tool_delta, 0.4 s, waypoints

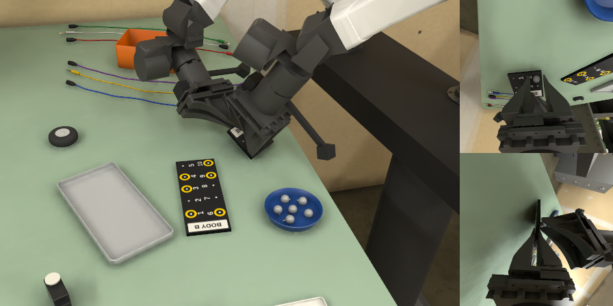R 36 528 783, 46 50 -73, 40 -85 -33, 5. L 67 536 729, -40 86 33, -64 0 -77, 26. Camera 563, 2 60 80, 100 -3 0

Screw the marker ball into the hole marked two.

R500500500500500500495 L498499500500500406500
